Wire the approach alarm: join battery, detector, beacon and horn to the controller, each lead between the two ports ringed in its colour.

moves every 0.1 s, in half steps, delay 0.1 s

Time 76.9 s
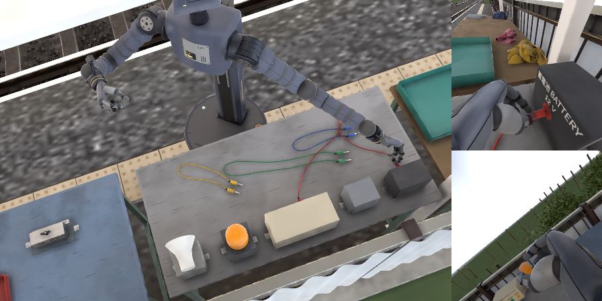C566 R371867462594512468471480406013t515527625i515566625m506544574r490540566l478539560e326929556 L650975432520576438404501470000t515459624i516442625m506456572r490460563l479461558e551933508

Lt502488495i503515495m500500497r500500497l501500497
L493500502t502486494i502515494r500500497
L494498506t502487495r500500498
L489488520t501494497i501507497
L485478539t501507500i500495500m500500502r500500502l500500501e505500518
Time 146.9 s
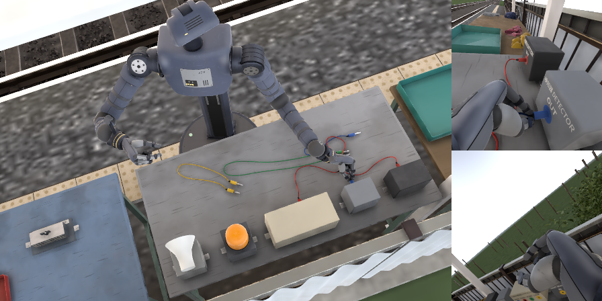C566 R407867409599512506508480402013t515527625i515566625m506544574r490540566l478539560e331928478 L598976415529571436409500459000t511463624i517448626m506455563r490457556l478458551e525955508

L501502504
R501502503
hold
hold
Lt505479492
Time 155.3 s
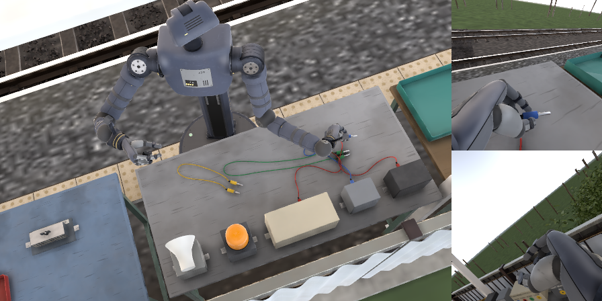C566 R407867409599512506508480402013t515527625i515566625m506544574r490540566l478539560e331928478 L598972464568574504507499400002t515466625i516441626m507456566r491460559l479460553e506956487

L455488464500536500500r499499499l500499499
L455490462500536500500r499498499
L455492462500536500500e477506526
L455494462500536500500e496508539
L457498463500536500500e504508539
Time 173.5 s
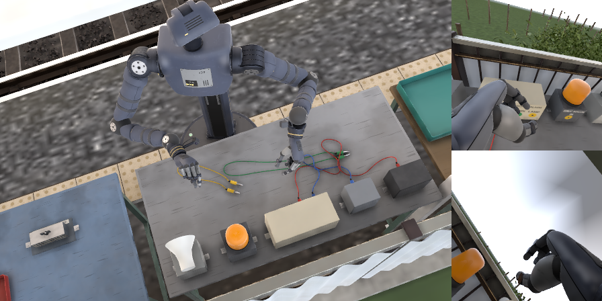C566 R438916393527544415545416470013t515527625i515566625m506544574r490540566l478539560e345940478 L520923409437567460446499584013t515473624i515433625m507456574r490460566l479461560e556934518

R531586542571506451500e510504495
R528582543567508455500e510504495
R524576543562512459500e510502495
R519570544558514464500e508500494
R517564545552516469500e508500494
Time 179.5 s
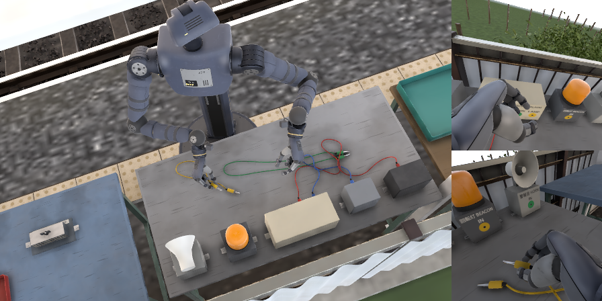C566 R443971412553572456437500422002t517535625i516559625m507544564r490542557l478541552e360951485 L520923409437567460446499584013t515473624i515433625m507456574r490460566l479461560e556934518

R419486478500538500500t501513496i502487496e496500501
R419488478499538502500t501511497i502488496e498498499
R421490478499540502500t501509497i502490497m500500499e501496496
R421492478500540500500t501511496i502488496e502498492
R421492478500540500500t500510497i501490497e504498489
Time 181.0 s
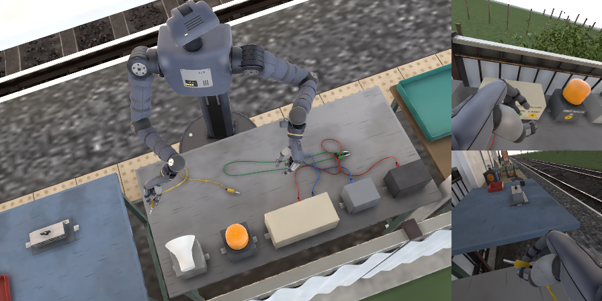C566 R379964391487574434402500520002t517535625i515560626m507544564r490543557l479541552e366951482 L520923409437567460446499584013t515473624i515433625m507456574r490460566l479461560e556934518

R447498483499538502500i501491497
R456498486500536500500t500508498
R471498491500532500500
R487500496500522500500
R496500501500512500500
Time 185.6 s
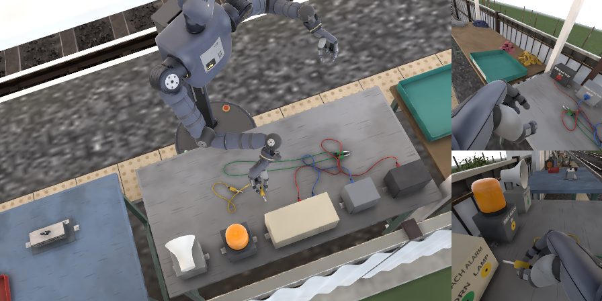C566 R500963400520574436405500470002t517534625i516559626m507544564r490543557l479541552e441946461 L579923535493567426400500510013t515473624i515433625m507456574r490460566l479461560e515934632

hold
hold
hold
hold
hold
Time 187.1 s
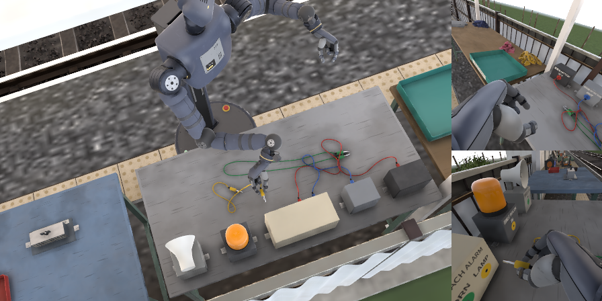C566 R500963400520574436405500470002t517534625i516559626m507544564r490543557l479541552e441946461 L579923535493567426400500510013t515473624i515433625m507456574r490460566l479461560e515934632

hold
hold
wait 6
R506514500
R512528495498498499500t502509497
R516538489
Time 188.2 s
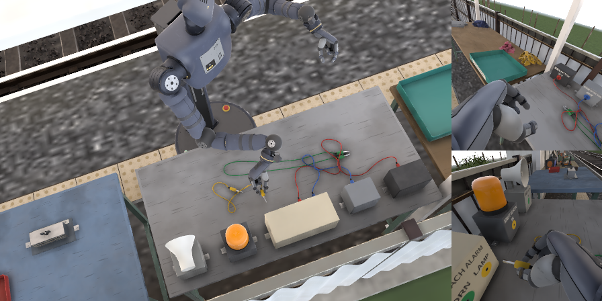C566 R500964400520574436405500470002t517534625i516559626m507544564r490543557l479541552e441946462 L579922535493567426400500510013t515473624i515433625m507456574r490460566l479461560e515934632

R517542480500498500500
R516536478
R513528479t500510497i502489496r500500499
R509520484t500512497i502488496m500501499l500500499
R506512487t500508498i501492498
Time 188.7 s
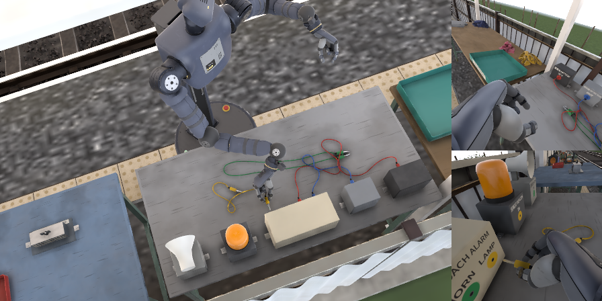C566 R505975393521574436405500469002t518535625i516559625m507544564r490543557l479541552e445945462 L579923535493567426400500510013t515473624i515433625m507456574r490460566l479461560e515934632

R502506492
Rm500500501
Ri501491497r500500501l500500501
hold
hold
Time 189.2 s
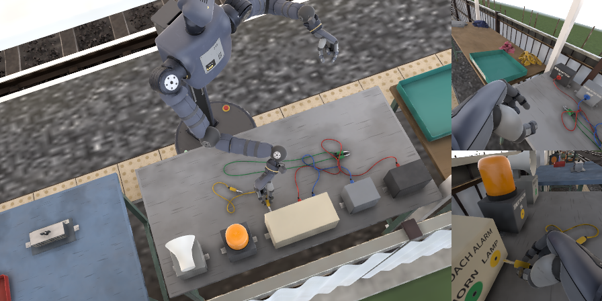C566 R506976392521574436405500469002t517535625i516560626m507545564r490543557l478541552e446944461 L579923535493567426400500510013t515473624i515433625m507456574r490460566l479461560e515934632

hold
R501498504
hold
R501498504
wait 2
R500498500496496499500
R502498494494492498500
R501500490494492498500
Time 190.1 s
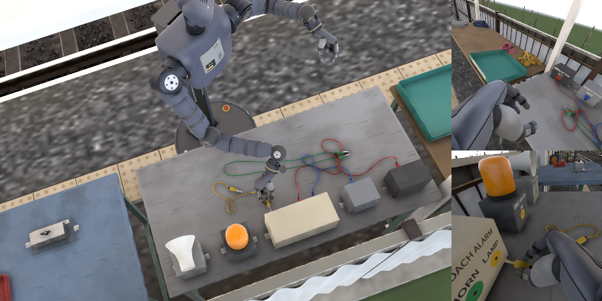C566 R506976392521574436405500469002t517535625i516560626m507545564r490543557l478541552e446944461 L579923535493567426400500510013t515473624i515433625m507456574r490460566l479461560e515934632

R502500486494492498500
R502500488
R502498492t499508498l501500500
R502498492
R504500495
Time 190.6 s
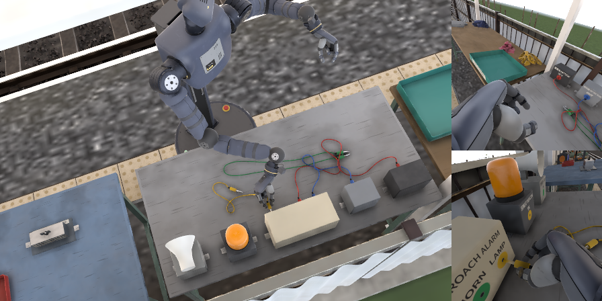C566 R507975388526571434407500463002t517535625i516560626m507545564r490543557l478541552e444944460 L579923535493567426400500510013t515473624i515433625m507456574r490460566l479461560e515934632

R501500498
hold
hold
hold
R501500503t500509497i501490497
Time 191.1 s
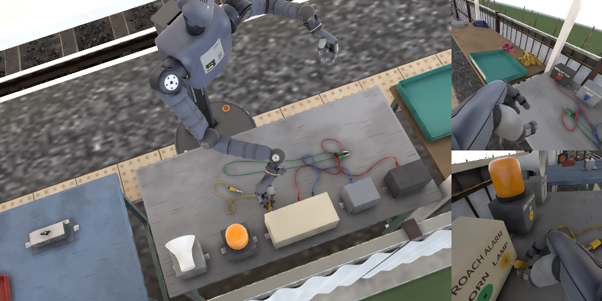C566 R507975387526571434407500463003t517535625i516559626m507545564r490543558l479541552e445943459 L579923535493567426400500510013t515473624i515433625m507456574r490460566l479461560e515934632

R502500501m500500499r500500499
R504500493l500500499
R504500487
R504498487
R504500489t501510497i502489496
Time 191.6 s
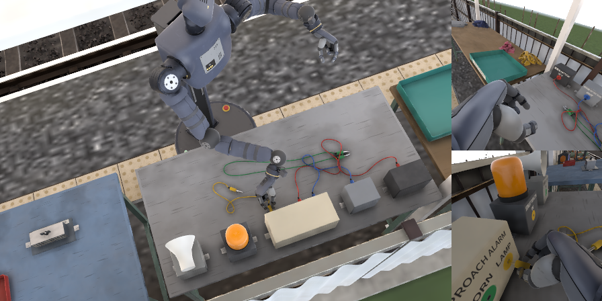C566 R508975385526571434407500463002t516535625i516559626m507545563r490542557l478541551e446942458 L579922535493567426400500510013t515473624i515433625m507456574r490460566l479461560e515934632

R503500490t502512496i502487495r500501499
Rt502514496i503486495
Rt502516495i503484494
Rt502518494i503483493
Rt502514495i502486495
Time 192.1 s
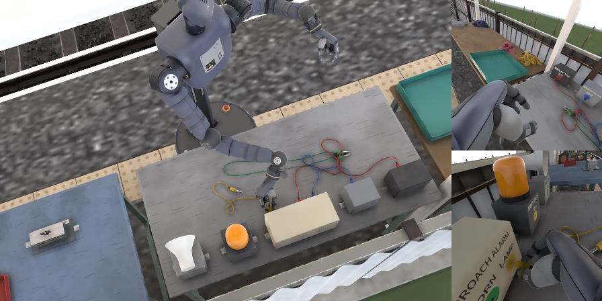C566 R509975383526571434407500463002t516535625i516559625m507545563r490543556l478541551e447941458 L579922535493567426400500510013t515473624i515433625m507456574r490460566l479461560e515934632

R501500503t501505499i501495499
R501500504t500499500i500501500
R498500506t500498500i500502500
R498502506t500497500i500503500
R496502511t500496500i500504500
R494502519t499495500i499505500m500500502r500498503l500500503
R493504523i499503500m500499507r500499503l500499503
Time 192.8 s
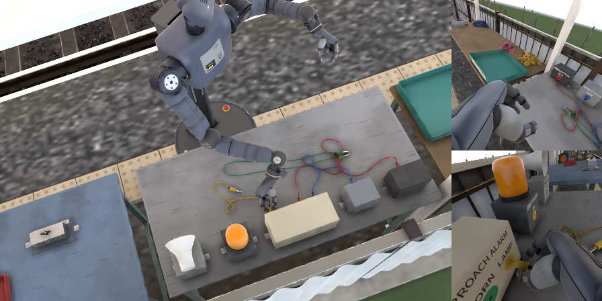C566 R508975384526571434407500463007t516531625i516563626m507545563r490543556l478541551e446942458 L579923535493567426400500510013t515473624i515433625m507456574r490460566l479461560e515934632

R493504523m499499507r500498506l501498506
R493504521m499500503
R494502517m500500502l500500503
R496502511t500501500m500500502r500500502l500500502
Rr500500502l500500502
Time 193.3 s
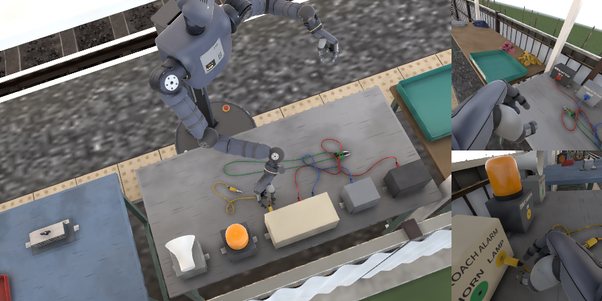C566 R507976389526571434407500463012t515528625i515566626m506544569r490541562l479539557e444944461 L579923535493567426400500510013t515473624i515433625m507456574r490460566l479461560e515934632

Rm500500502
Rm500500502r500500502
Rt499506500i500495500m500500503r500499502
Ri500494500
R501500503t500506500i501494500
Rt500506500i501494500
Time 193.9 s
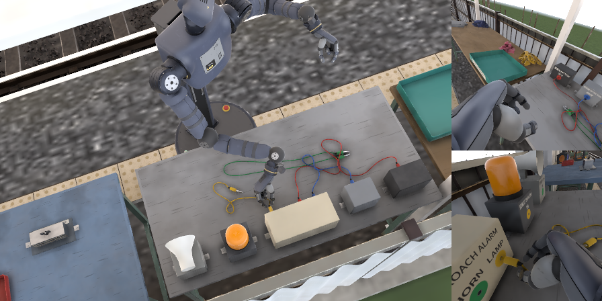C566 R507976389526571434407500463004t515533625i515561626m506544574r490540566l478539559e444945461 L579923535493567426400500510013t515473624i515433625m507456574r490460566l479461560e515934632

R499500502t500506500i501494500
Rt500506500i500494500
Rt500507499i500497499
R500500500t500509499i500499499
Rt501507499i501495499
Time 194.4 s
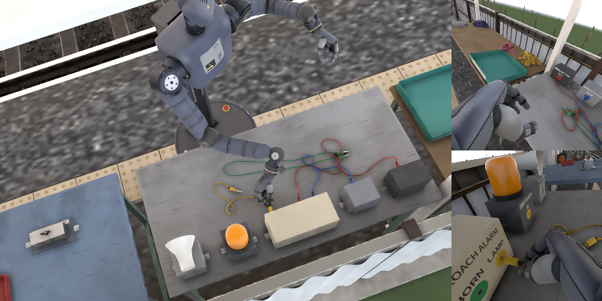C566 R507976389526570434407500463000t514538626i516557627m506544574r490540566l478539559e444945461 L579923535493567426400500510013t515473624i515433625m507456574r490460566l479461560e515934632

R500500500t502509497i502489497m500500499r500500499
R499498496t503514494i503483494m500500497r500500497l500500497
R501500490t503521491i504477491l501500497
R504500487t503522490i504476490m500500497r500500497e507484477
R506500487m500500497r500500497l501501498
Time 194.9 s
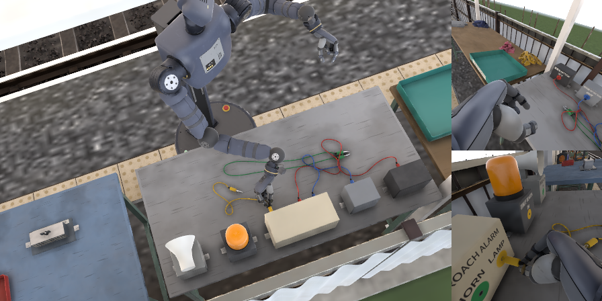C566 R507976388526571434407500463000t514541624i516555626m506544572r490540563l479539557e444944460 L579922535493567426400500510013t515473624i515433625m507456574r490460566l479461560e515934632

R504502487m500500497r500500497l500500498
R502500486t504520492m500500497r500500497l500500498
R503500484m500500497r500500497l500500498
R504502482
R504502480m500500497r500501498l500501498
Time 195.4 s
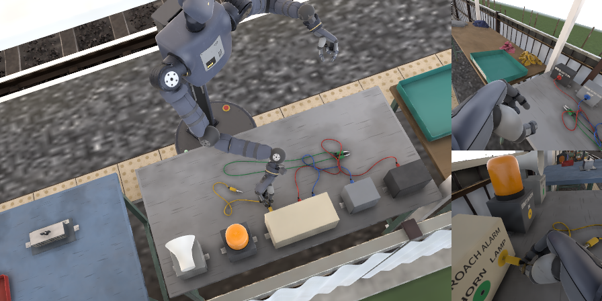C566 R508976388525571434407500464000t514543624i516555626m506544567r491540559l479540554e445943459 L579923537493566426400500510013t515473624i515433625m507456574r490460566l479461560e516934631

R503502478
R504502476m500500497r499501498l500501498
R504502474
R506502470
R506502470m500501499r500502499
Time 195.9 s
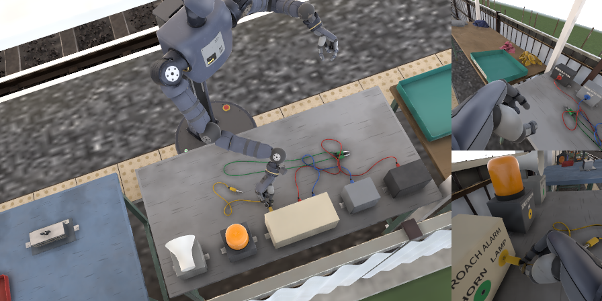C566 R508976388525571434407499464000t514543624i516556626m507544564r490541557l478541551e446941457 L579923538493566425400500510013t515473624i515433625m507456574r490460566l479461560e518934630

R506504468
R507504466
R509502467
R507502471l500501500
R508502475
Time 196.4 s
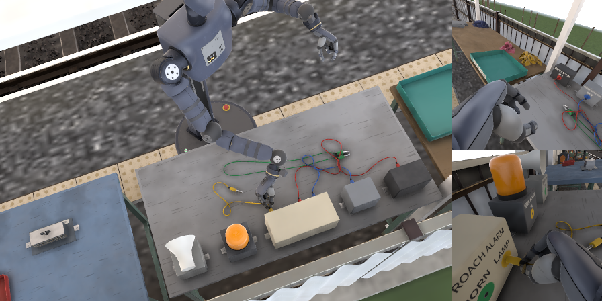C566 R508977386526571434407500464000t513543624i516555626m507545563r490542556l478541551e447940456 L579922537493566426400500510013t515473624i515433625m507456574r490460566l479461560e520933629

R507500477
R507498477
hold
hold
hold
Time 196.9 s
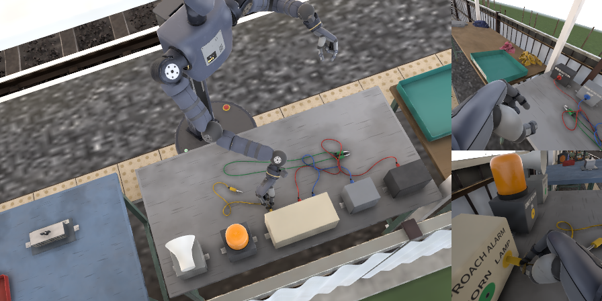C566 R508977385525571434407500464000t512543624i516554626m507545563r490543556l478542551e448939456 L579922537493566426400500510013t515473624i515433625m507456574r490460566l479461560e520933629

hold
R504494482t505520491i504476489
R501492484t505521491
R503494478t505522491
R507494473i504476489
R507494471
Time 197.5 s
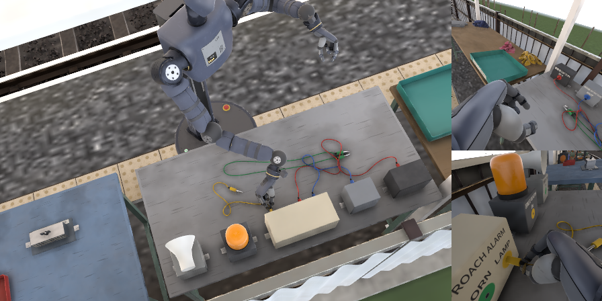C566 R508977385525571435407500464000t512543624i516553626m507545563r490543556l478542551e447940456 L579923536493566426400500510013t515473624i515433625m507456574r490460566l479461560e520933629

hold
hold
hold
R505496478
R506496483
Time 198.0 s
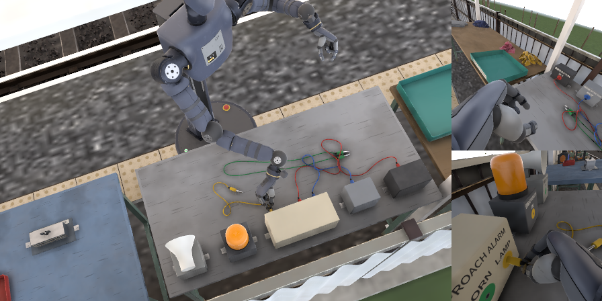C566 R508977385525572435407500464000t512543624i516554626m507545563r490543556l478542551e448939456 L579923537493566425400500510013t515473624i515433625m507456574r490460566l479461560e520933629

R504496487
R504494489
R503494490
R502494494
R501494496
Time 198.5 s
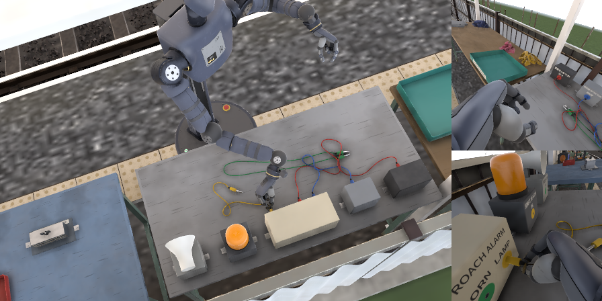C566 R508977385526571435407500464000t512544624i517553626m507545563r490543556l478542551e447940456 L579923536493567426400500510013t515473624i515433625m507456574r490460566l479461560e520933629

R501494498
R502494501
R501496503
R501496504
R503496505
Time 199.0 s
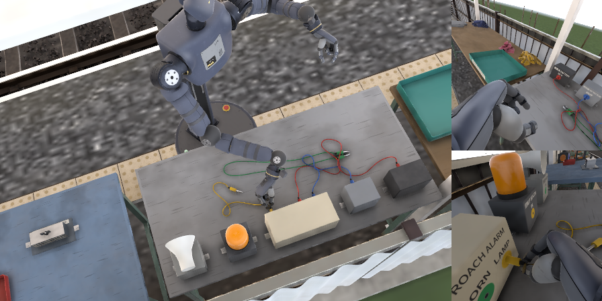C566 R508977385526571435407500463000t512544624i517553626m507545563r490543556l478542551e446941458 L579923535493567426401500510013t515473624i515433625m507456574r490460566l479461560e518934630

R502494507
R502494507
hold
hold
Rt505521491
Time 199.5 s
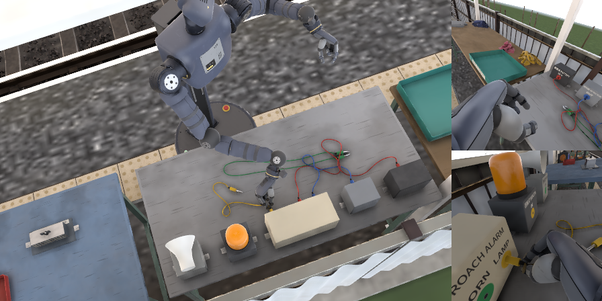C566 R508977385526571434407500464000t512544624i517552626m507545563r490543556l478542551e446942459 L579923534493567426400500510013t515473624i515433625m507456574r490460566l479461560e515934632

Rt504512495i502486494m500500502r500499502l500499501
Rt503496499i499502498m500499506r500498506l501498505
Rt502485501i498512500m500497509
Rt502483501i498514500m500499506l500499504
Rt502484501i498514501r500500502
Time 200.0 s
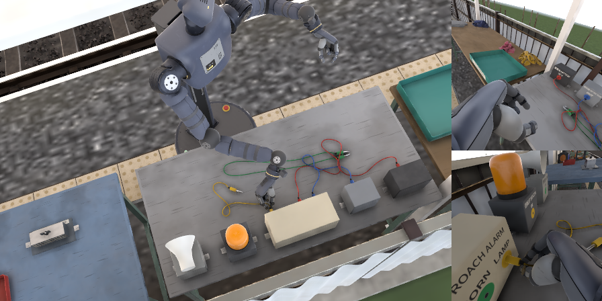C566 R508977385526571434407500463000t513541623i517554625m507544567r490541560l478540554e446942459 L579923535493567426400500510013t515473624i515433625m507456574r490460566l479461560e515934632

Rt501494500i500506500m500500502r500500502l500500502
Rt500499500i500501500m500500502r500500502
Rt500502500m500500502r500500502
Rm500501502r500500502l500500501
R498500506i500499500r500500502l500500501
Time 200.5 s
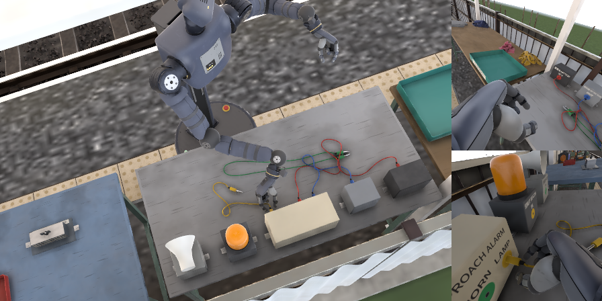C566 R508977385526570434407500463014t515526624i515567625m507543573r490541564l478540558e446942459 L579923535493567426400500510013t515473624i515433625m507456574r490460566l479461560e515934632

R498500508
R497498510
R495484515l501499501
R489470526500498500500
R474458542500490500500
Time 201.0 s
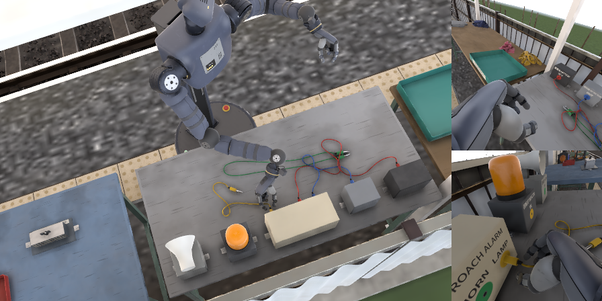C566 R508976387526571434407500463013t515527624i515567625m507544574r490540566l478540559e445943459 L579923535493567426400500510013t515473624i515433625m507456574r490460566l479461560e515934632

R461456555500478500500e423530492
R455464553500470500500e407528489
R455476546501466503500e405522488
R457486541501466503500e405516488
R460490538500466500500e403508487
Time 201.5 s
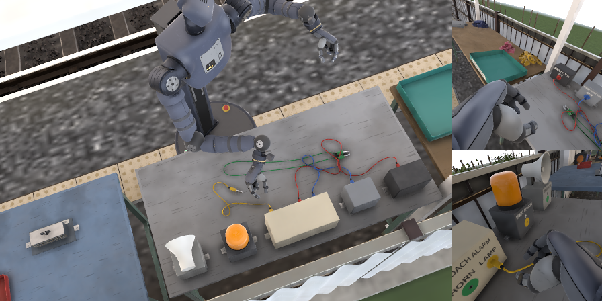C566 R498966399539571441416500445013t515527624i515567625m507544574r490540566l479539559e426951459 L579922535493567426400500510013t515473624i515433625m507456574r490460566l479461560e515934632

R462494534500464500500
R460498531501464503500
R462500527501466503500
R464502526500466500500
R467504525500464500500
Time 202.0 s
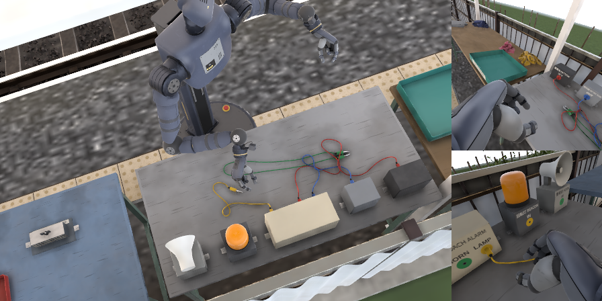C566 R488964408554572458439500421013t515527624i515567625m507544574r490540566l479539559e401951458 L579922535493567426400500510013t515473624i515433625m507456574r490460566l479461560e515934632

R467506523500464500500e404460473
R468506521502466501500e409452468
R471506518501468503500e419448471
R480506515499474502500e438452478
R487506513500482500500e456462479
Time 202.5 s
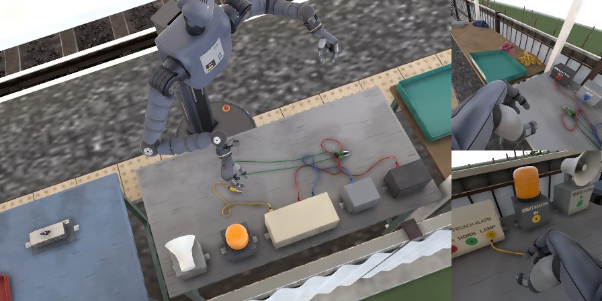C566 R480966413565573477467500406013t515527624i515567625m507544574r490540566l479539559e378943453 L579922535493567426400500510013t515473624i515433625m507456574r490460566l479461560e515934632

R493504508500490500500e475476486
Re489486490
R501500503
hold
hold
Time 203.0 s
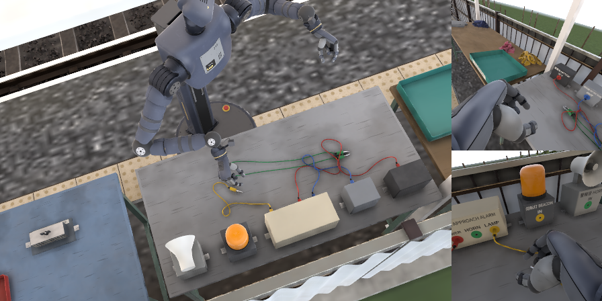C566 R478966415566573483475500403013t515527624i515567625m507544574r490540566l479539559e373939452 L579923535493567426400500510013t515473624i515433625m507456574r490460566l479461560e515934632

hold
R501502504
R503502505
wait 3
B498500495
B491500481
